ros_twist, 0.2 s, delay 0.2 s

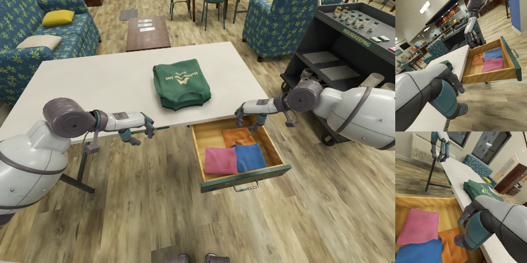R 611 -215 871, 2 6 -100, 51 86 6, 30, tips 21 33 153, 30 83 154, 6 83 154. L 522 213 909, 6 -7 -100, -66 74 -9, 30, tips 21 -33 153, 30 -83 154, 5 -84 154. Base. Head 0 55. Camera 191 0 1425, 57 0 -82, 0 -100 0

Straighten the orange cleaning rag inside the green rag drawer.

right_twist: {linear: {x: 0.025, y: -0.023, z: -0.070}, angular: {x: -0.03, y: 0.03, z: -0.59}}
right_gripper: {position: 0.030}
right_thumb: {thumb_x: 0.000, thumb_y: 0.000, thumb_z: 0.000}
right_index: {index_x: 0.000, index_y: 0.000, index_z: 0.000}
right_middle: {middle_x: 0.000, middle_y: 0.000, middle_z: 0.000}
left_twist: {linear: {x: 0.000, y: 0.000, z: 0.000}, angular: {x: 0.00, y: 0.00, z: 0.00}}
left_gripper: {position: 0.030}
left_thumb: {thumb_x: 0.000, thumb_y: 0.000, thumb_z: 0.000}
left_index: {index_x: 0.000, index_y: 0.000, index_z: 0.000}
left_middle: {middle_x: 0.000, middle_y: 0.000, middle_z: 0.000}
cmd_vel: {linear: {x: 0.000, y: 0.000}, angular: {z: 0.00}}
head: {pan: 0.00, tilt: 0.00}
